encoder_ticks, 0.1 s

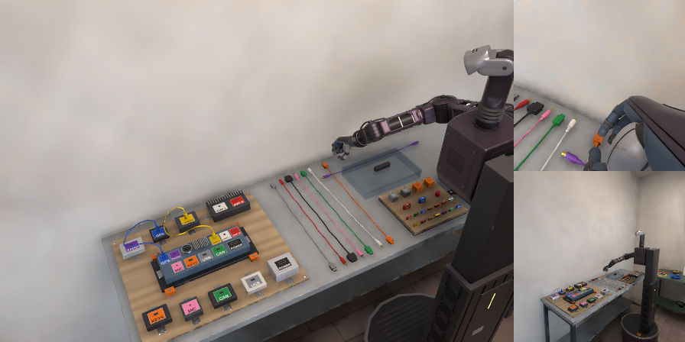R joints 68 8 -96 84 29 -54 105, 532 153 110, 0 43 -90, 100 0 0, 8, tips 14 25 91, 15 54 92, 5 36 62, -8 34 55, -18 34 49. Torso joints 770. Base. Camera -672 996 1311, 70 -29 -65, -43 -90 -6
2827,2143,953,3001,2377,1434,3237,8,14,25,91,15,54,92,5,36,62,-8,34,55,-18,34,49,770,0,0,2048

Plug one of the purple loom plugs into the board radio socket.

2783,2108,932,2871,2350,1530,3224,8,14,24,91,14,54,92,5,36,62,-8,34,54,-18,34,48,770,0,0,2048
